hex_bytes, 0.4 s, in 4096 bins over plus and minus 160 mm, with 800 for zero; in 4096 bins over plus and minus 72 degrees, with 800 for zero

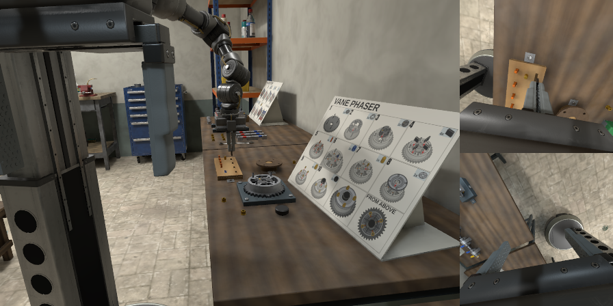R -108 56 200, 0 100 0, -99 0 10, 110. L -4 290 1083, 0 100 0, 100 0 10, 4. Base. Camera 352, -1 27 96, 100 3 0

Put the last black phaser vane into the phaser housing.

8008008008008008000004D78FC67A7F77F9A17FFF800800800
